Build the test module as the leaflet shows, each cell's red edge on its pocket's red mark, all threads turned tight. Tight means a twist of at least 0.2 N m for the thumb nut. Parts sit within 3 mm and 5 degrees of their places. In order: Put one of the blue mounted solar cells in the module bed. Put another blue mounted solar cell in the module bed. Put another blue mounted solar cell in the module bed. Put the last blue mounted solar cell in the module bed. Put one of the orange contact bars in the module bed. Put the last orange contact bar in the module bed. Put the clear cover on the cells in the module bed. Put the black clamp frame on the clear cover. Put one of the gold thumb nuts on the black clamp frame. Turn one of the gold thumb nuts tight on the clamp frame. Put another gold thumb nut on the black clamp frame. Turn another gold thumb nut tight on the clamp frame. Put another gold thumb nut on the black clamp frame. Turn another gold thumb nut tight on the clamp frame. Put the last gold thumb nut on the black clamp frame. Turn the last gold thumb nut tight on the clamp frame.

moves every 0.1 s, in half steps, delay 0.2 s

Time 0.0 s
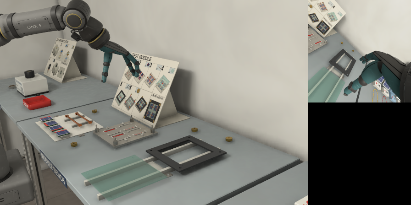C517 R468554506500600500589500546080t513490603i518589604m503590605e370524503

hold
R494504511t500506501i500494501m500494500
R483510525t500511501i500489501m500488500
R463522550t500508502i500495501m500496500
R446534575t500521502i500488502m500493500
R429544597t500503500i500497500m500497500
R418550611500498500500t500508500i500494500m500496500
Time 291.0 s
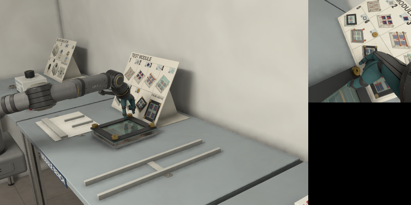C517 R462624621500600500547500588038t513505605i513574606m505536562e396575542

hold
R499500476
R496500453500502500500
R495500445
R491500450e491498457
R487500462499500502500e488498463
R479500468i500496500e488500463
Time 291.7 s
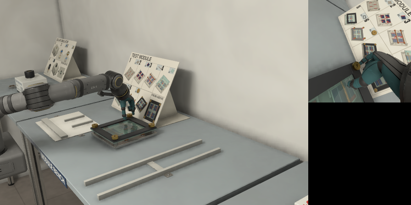C517 R462624617501600500547500588038t513505605i513574606m505536562e395574537

R470500479i501493500e488494467
R463500492i502491501
R460500509i503492501
R463500524i504495501
R480500532
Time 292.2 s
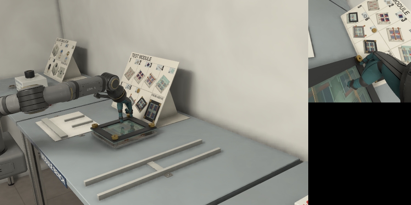C517 R459624609500600500549500587038t513504605i510575605m505536562e392573530

R496500535i501502500
R511500531i499504500
R522498527
R529500515i498505500
R535500504i498506499
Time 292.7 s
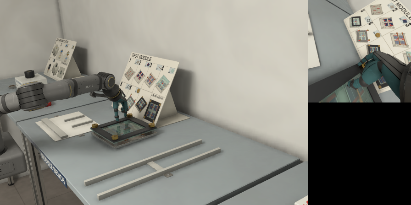C517 R454624614500600500548500588035t513505605i514569606m505536562e393572532

R534500489
R529498479i497502499
R518498471
R506498467i499497500
R497500462i500496501
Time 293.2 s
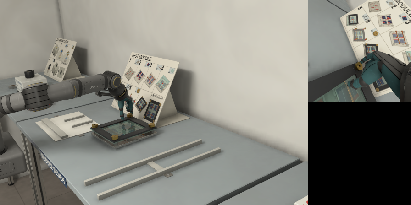C517 R460624616500600500547500588040t513505605i512578605m505536562e395574537

R490500464i501494501
R499500482i502494501
R513498505i502495501
R521500529i501498500e513514535
R514500544i501500500e514514541
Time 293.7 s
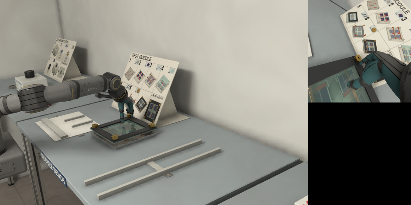C517 R460624609500600500548500588038t513504605i512574605m505536562e393573532

R502498555i500501500
R496498560
R494500546i500501500
R496500528
hold
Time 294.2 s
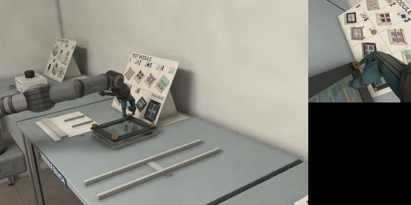C517 R462624618500600500547501588037t513505605i513573606m505536562e396575540

hold
hold
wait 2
R500498500500504500500t500503500i500495500
R500498500501508498500t500509500i500489500
R500498500501508498500t500509500i500488500
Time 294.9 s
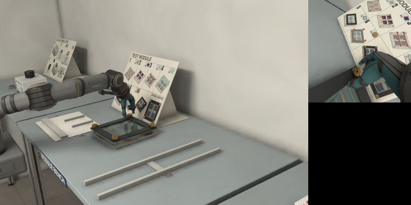C517 R462624621500600500548500588037t513505605i513573605m505536562e396575542

Rt500509500i500488500
Rt500509500i500488500
Rt500509500i500488500
Rt500511500i500494500
Rt500505499i501494498
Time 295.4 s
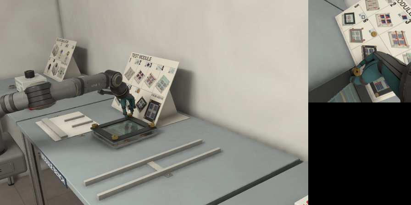C517 R462624621500600500551500586019t513516605i513558606m505536562e396574542

Rt501514495i503482493m500500499
Rt503528488i506469484m500500497
Rt504536481i508462477
Rm500500497
Rt504536482i508462477m500500497
hold
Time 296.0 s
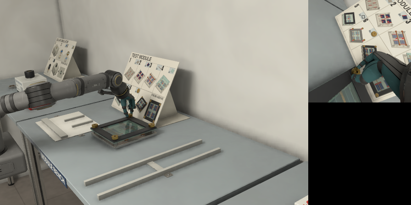C517 R462624621501600500551500586010t513523604i513554605m505536560e396574542

Rm500500497
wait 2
R500498500500502500500m500500498
R500498500500508500500
R500498500500516500500
R498498499500526500500
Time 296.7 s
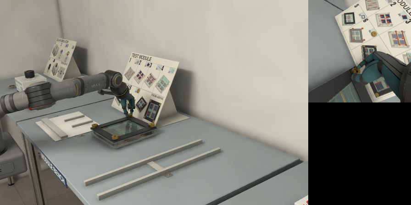C517 R462624621501600500551500586009t513523604i513554605m505536555e396574542

R498498499500534500500t505536481m500501499
R501498498500540500500
R501498498500544500500e490464510
R501498498500544500500
R501498498500544500500
